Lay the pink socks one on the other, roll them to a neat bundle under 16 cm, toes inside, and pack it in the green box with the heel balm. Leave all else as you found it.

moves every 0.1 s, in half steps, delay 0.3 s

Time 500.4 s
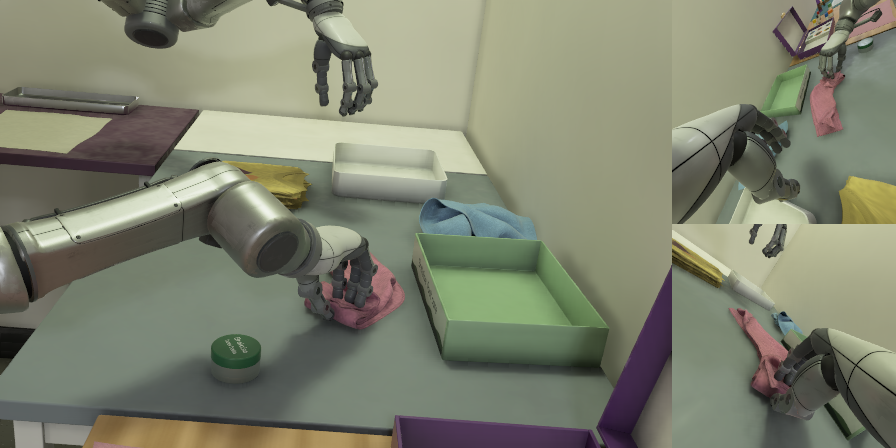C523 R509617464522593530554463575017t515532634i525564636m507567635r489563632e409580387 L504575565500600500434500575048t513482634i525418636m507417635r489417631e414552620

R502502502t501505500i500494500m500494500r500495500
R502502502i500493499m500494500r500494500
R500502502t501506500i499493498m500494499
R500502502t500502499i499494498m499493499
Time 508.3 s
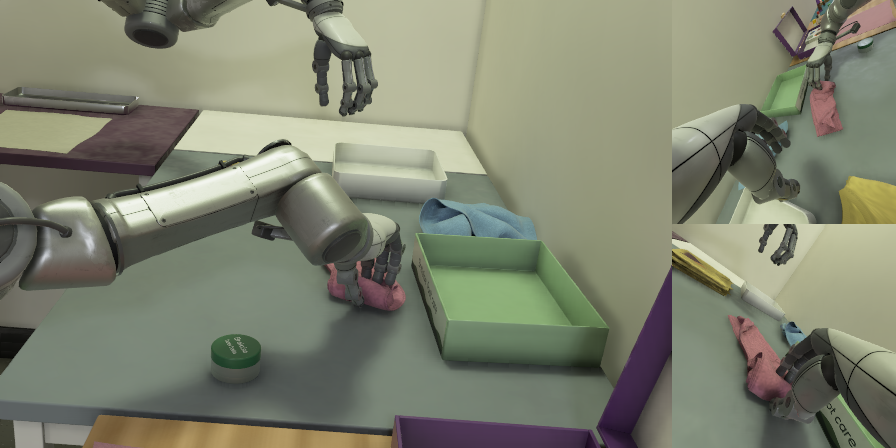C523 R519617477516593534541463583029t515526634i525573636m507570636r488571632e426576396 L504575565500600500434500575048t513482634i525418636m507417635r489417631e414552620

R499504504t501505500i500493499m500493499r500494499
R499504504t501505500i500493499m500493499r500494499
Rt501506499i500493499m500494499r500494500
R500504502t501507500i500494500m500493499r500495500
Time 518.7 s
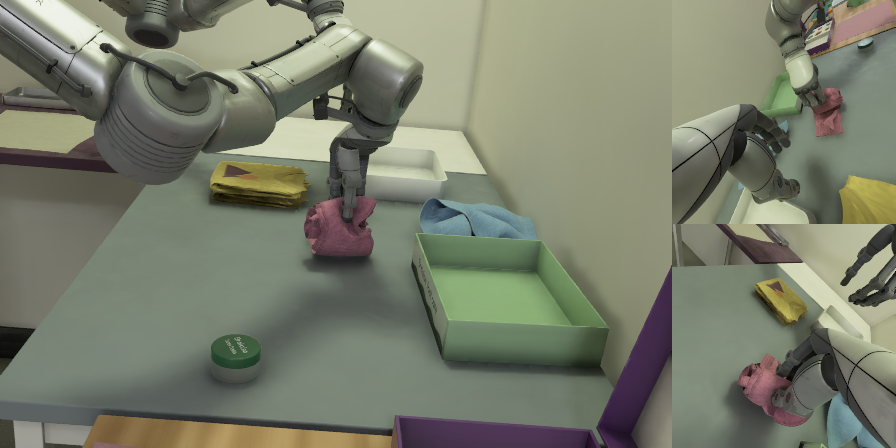C523 R510602511503599488476512596008t516533635i526557635m507559635r489556631e460551428 L504575566500600500434500575048t513482634i525418636m507417635r489417631e414551620

R484518542465498489500t505536485
R485532538469498490500t505536485m499491496
R487550534473496491500t505537485i502480491
R489548524481498492500t505537485
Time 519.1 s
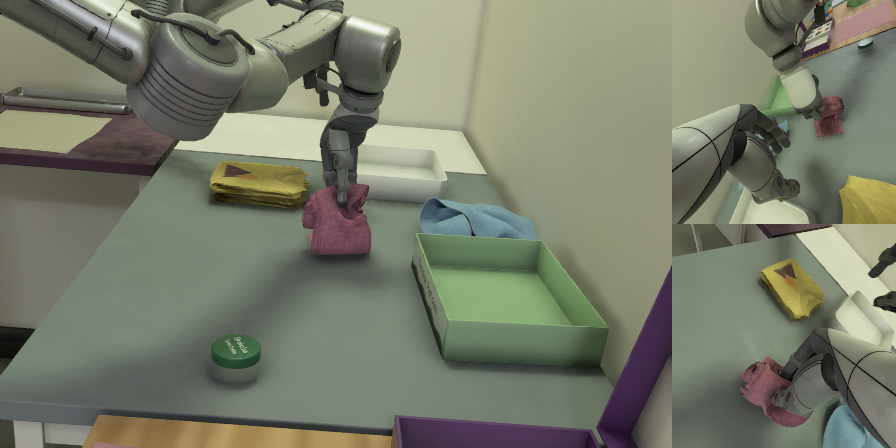C523 R508601519510592463475539589008t516533635i520558636m507558635r489555631e464544444 L504575566500600500434500575048t513482634i525418636m507417635r489417631e414551620

R494524511t505537485i500479491m500491496
Rt505538485i494481492m500490496
R497498495t505538484
R497498495500498500500t505538484m499489495
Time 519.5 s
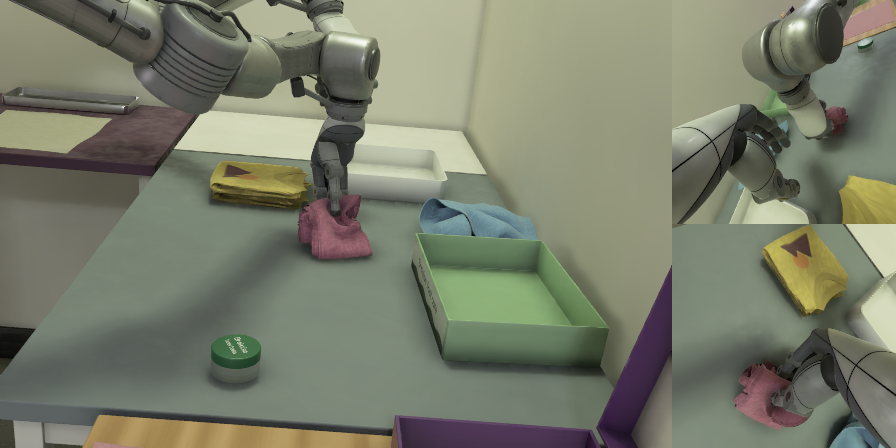C523 R506610526515582445477557579007t516533635i527556636m506558635r489555631e461542462 L504575566500600500434500575048t513482634i525418636m507417635r489417631e414551620

Rt505539484i495480491
Rt505539484
Rt505539484
Rt505539484
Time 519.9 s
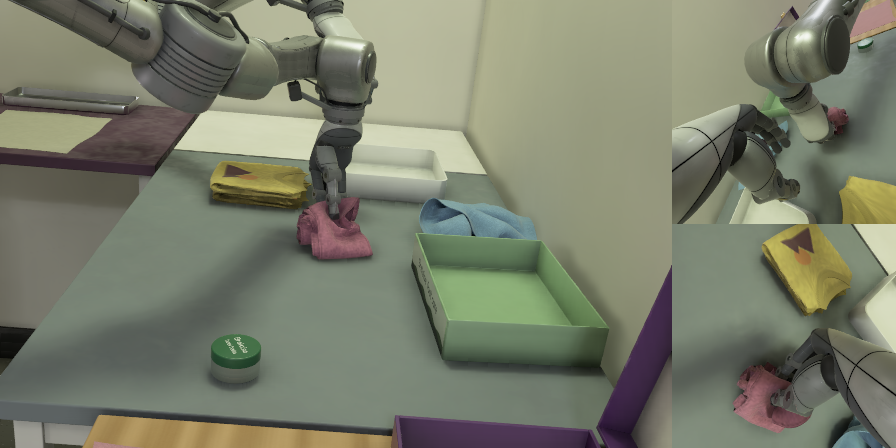C523 R506610526516582445477557579007t516533635i526556636m506558636r489555631e460542462 L504575565500600500434500575048t513482634i525418636m507417635r489417631e414552620

Rt505539484
Rt505539484
Rt505539484
Rt505539484
Rt505539484
Rt505539484
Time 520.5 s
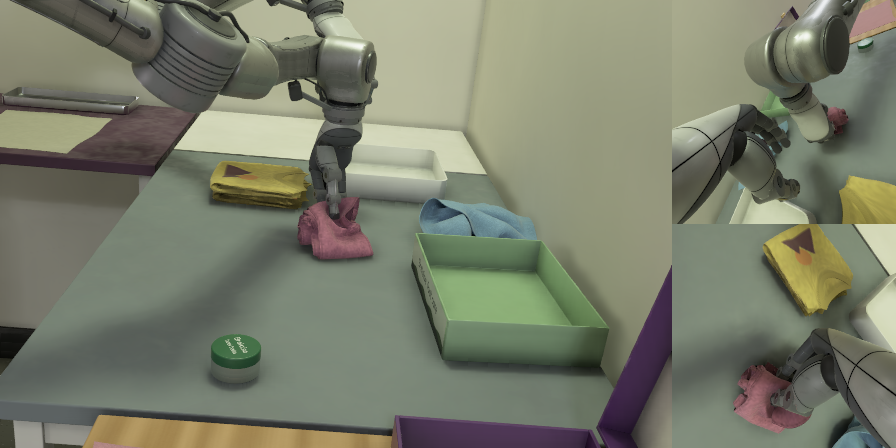C523 R506610526516582445477557579007t515533635i524556636m505557635r489555631e460542462 L504575566500600500434500575048t513482634i525418636m507417635r489417631e414552620

Rt505539484
Rt505539484
Rt505539484
Rt505539484
Rt505539484
Rt505539484
Rt504537486i497482492m500491496r500499499 Lt500501500i500498500m500498500r500498500
R496496501t501518494i500500499m501507500r500511502 Lt499505500i500494500m500494500r500495500
R495496503t497487500i503530503m501527502r500533503e502488513 L498496498t499508500i500491500m500491500r500491500
R495494505t495468499i502543500m501539500r500537502e504484511 L498494498t498510500i500490500m500490500r500490500
R497492504t494462498i500538497m500531499r500533498e506482509 L496492497t498511500i500490500m500490500r500489500
R497488504502502500500t497478498i499519496e505484505 L496492497t498511500i500489500m500489500r500489500
R495482505508502502500m500507499e509486496 Lt498511500i500489500m500489500r500489500
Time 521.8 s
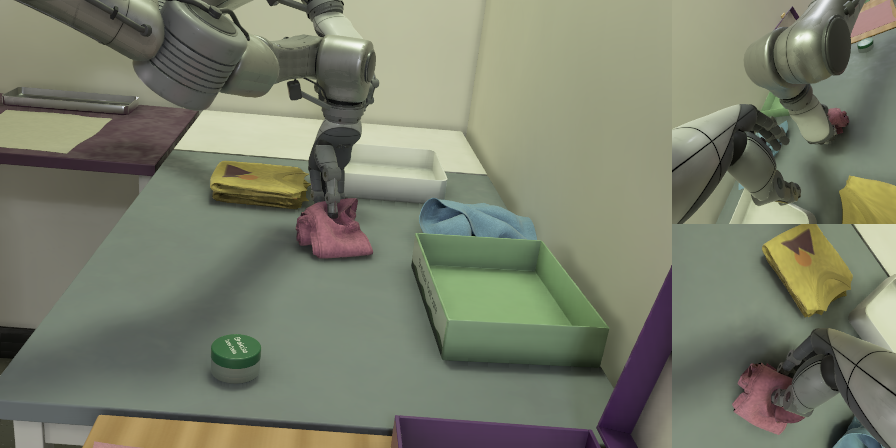C523 R505610527516582445477558578027t515530635i526573639m506575637r489577634e460542463 L504575565500600500434500575061t512487634i525410636m507410635r489410631e414551620

R495470505519500506500t500501500 L498494498t498511500i500489500m500489500r500490500
R494456499527502507500t500501500 L499494496t498510499m500489500r500492500
R495444485526510505500i500499500 L499494494i500495500r500493500
R492440470522518502500 L498496491i500497499
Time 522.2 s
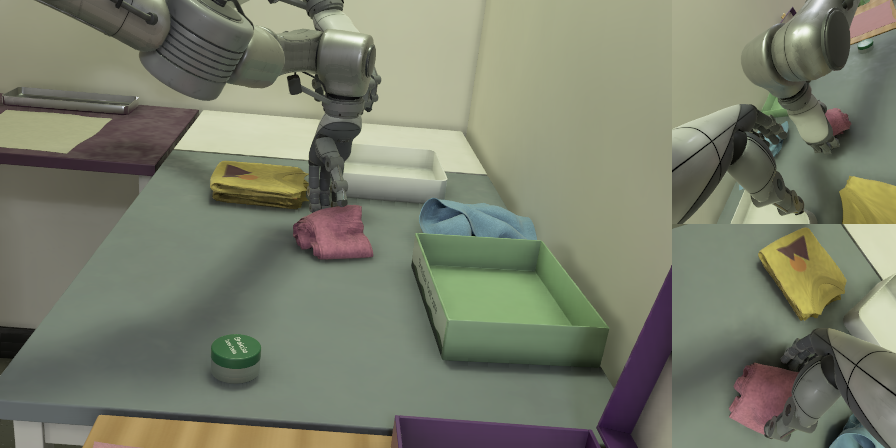C523 R505608529515584447477555580084t510500634i525601635m506600636r489601631e462539462 L504574566500600500434500575090t510502634i525396636m507396635r489396631e414551620

R489442453516524499500 L498498491
R485452432515528499500e498528406 L498500487t500501500
R481474409513528498500e486540393 L500502480500506500500
R479494390510526500500e474544383 L500506467500510500500
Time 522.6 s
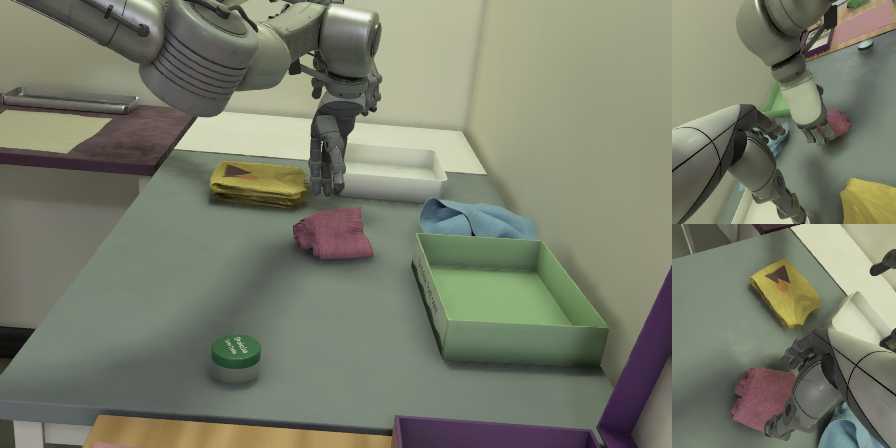C523 R504597526510592462482539590083t511501634i525601635m507601635r489601631e465540448 L504573565500600500434500575104t509510633i525391636m507387635r489387631e415551620

R476502381508524500500 L502512458500514500500
R474502381510524500500 L501518453500514498500
R474504383511526498500 L501518453500514498500
R474504383508526500500 L501518451500514500500
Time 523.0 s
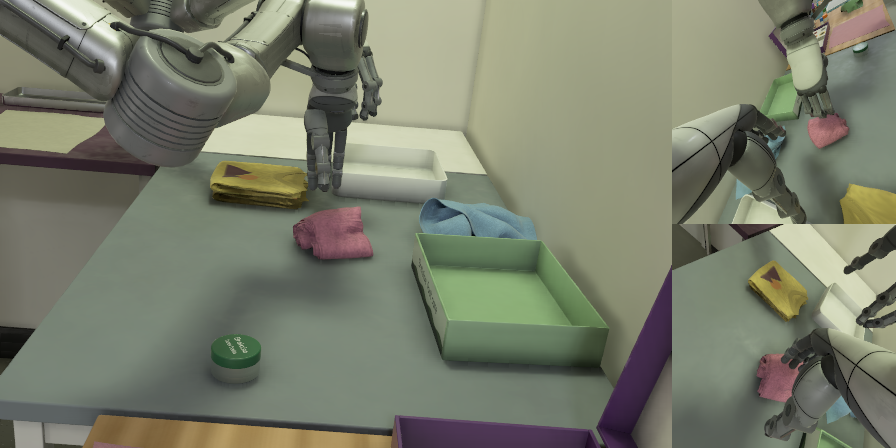C523 R500593508505595469500531595083t511501634i525600635m507601635r489601631e463547425 L505574560500600500437500578104t509510633i525392636m507387635r489387631e416552618

R474504383508524500500 L501518451500512500500
R476504383510524500500 L501520451500512500500
R474504383511524498500 L501518451500514500500
R474504383509524498500 L501518451500514500500
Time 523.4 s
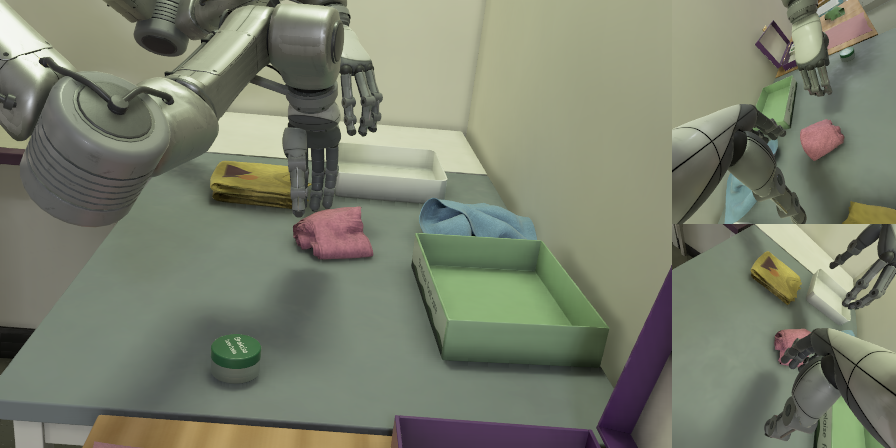C523 R495593485501597475517524596083t511501634i525600635m507601635r489601631e452553400 L506579551500600500446500584104t509510633i525392636m507387635r489387631e420554614

R474504383509524498500 L503518454500514498500e523514466
R476504383510526500500 L503518454500512498500
R475506385510526500500 L503518454500512500500
R474510391511524498500 L501522451500514500500
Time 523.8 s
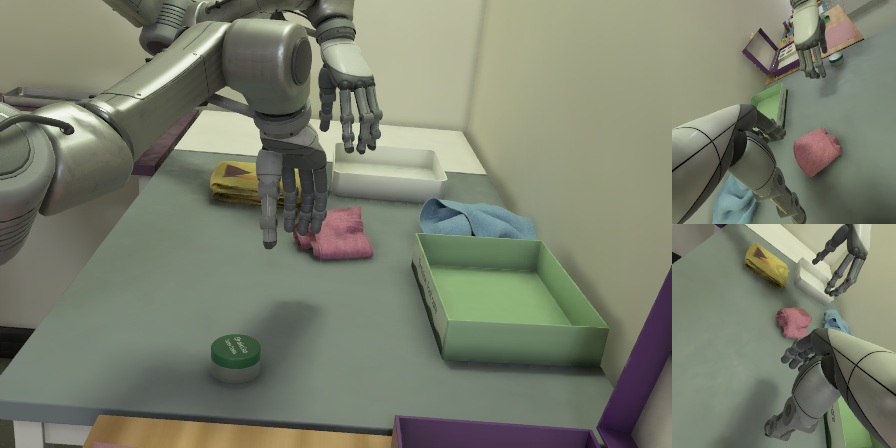C523 R490594461500599483534516593083t511501634i525600635m507601635r489601631e436555378 L506583541500600500454500589104t509510633i525392636m507387635r489387631e425556609

R477522406511526498500 L502532447500514500500
R481536421511528498500 L503540444500514500500
R485546432511530498500e414520479 L504548440500514500500
R486546444511528496500e424524491 L502546445498512498500
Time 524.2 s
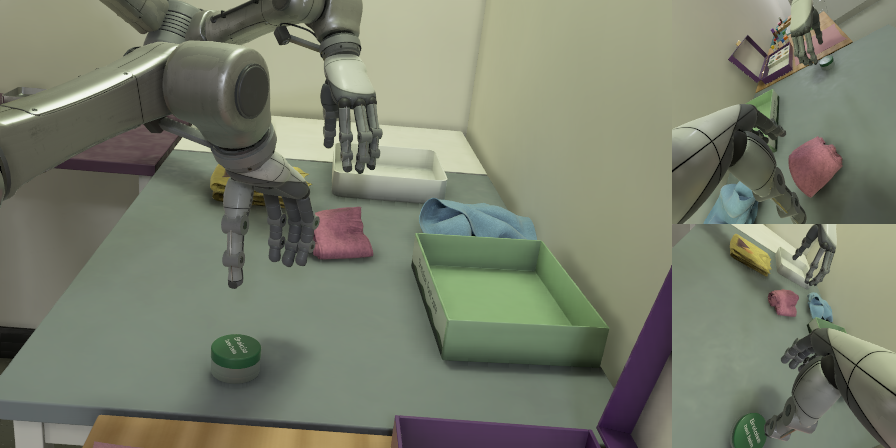C523 R485596439499600491550508586083t511501634i525600635m507601635r489601631e416552360 L507588531500600500463500593104t509510633i525392636m507387635r489387631e429558602

R490528468507518497500 L500528469498508498500
L498508491
hold
hold
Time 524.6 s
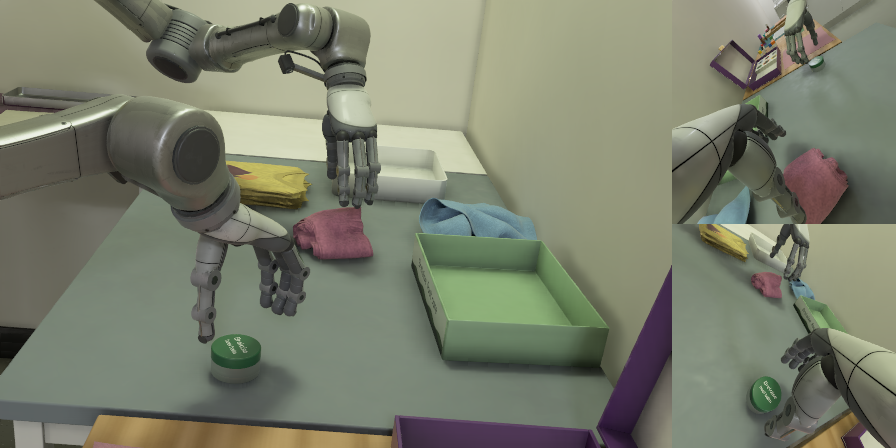C523 R482605426500600500566500575083t511501634i525600635m507601635r489601631e398554354 L508597519500600500471500596104t509510633i525392636m507387635r489387631e433561594

hold
hold
R500498502
R499498504
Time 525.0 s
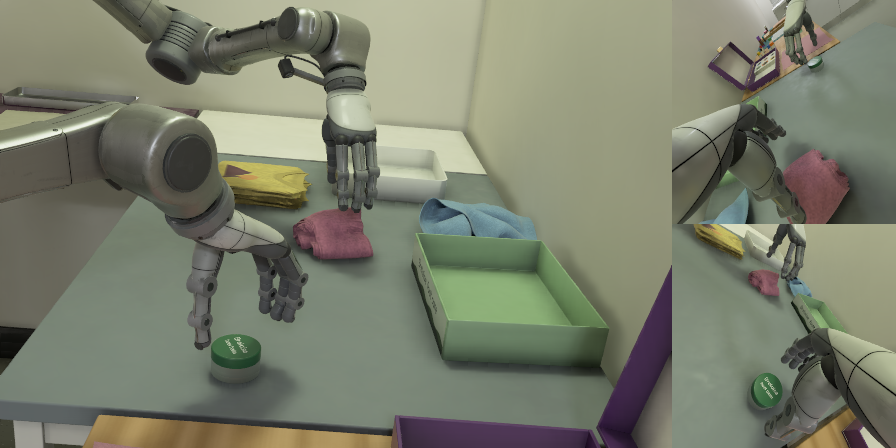C523 R482605426500600500567500574083t511501634i525600635m507601635r489601631e396554354 L508597519500600500472500596104t509510633i525392636m507387635r489387631e433562593

hold
hold
hold
R495510503t500503500i500496500m500498500r500497500 L495524505500494500500t500498501i500498499m500502500r500502500
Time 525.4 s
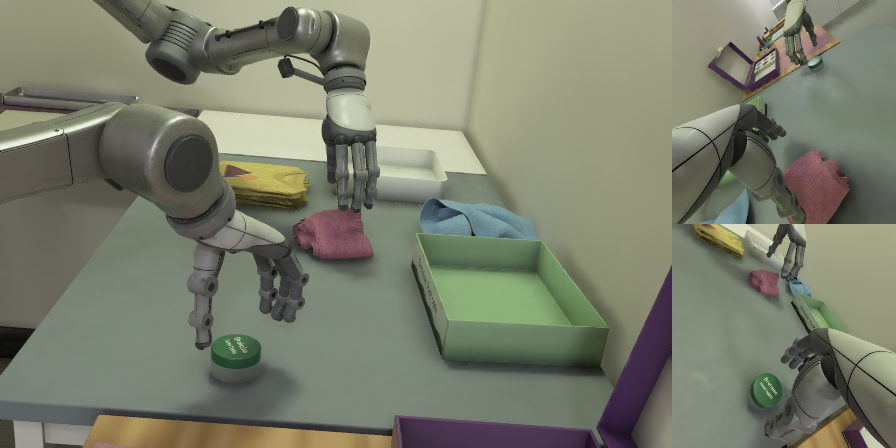C523 R482605426500600500567500574083t511501634i525600635m507601635r489601631e396555354 L508597519500600500472500596104t509510633i525392636m507387635r489387631e433562593

R495524505t501506500i500493500m500494500r500494500 L492552509500488500500t501495501i500500499m500505500r500505500
R495536507t501509500i500490500m500491500r500491500 L488576510500486500500i500500499r500505500
R497540506t502510500i500489500m500490500r500490500 L488578510500486500500t501495500i500498499m500505500r500505500
R495540503t502511500i500489500m500489500r500489500 L491568506500490500500t501496500i500496498m500505500r500505500
